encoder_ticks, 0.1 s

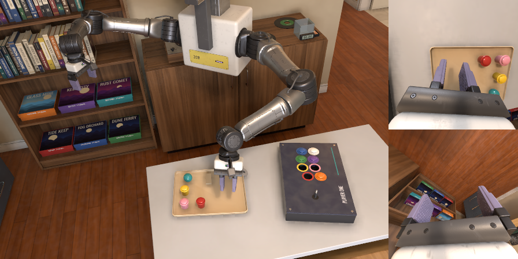R joints 116 56 -102 93 105 -97 122, 533 -360 1090, 1 2 -100, 100 7 2, 94. L joints 97 49 -107 84 -108 64 60, 663 376 917, 42 15 -89, 33 -94 0, 30. Torso joints 332. Base. Camera 1331 727 1860, -62 -43 -66, -50 86 -10
3365,2685,884,3101,3242,940,3436,94,3150,2609,828,3001,825,2774,2733,30,332,0,0,2048

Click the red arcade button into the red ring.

3366,2685,885,3101,3242,939,3436,94,3129,2517,842,2914,843,2763,2704,30,332,0,0,2048
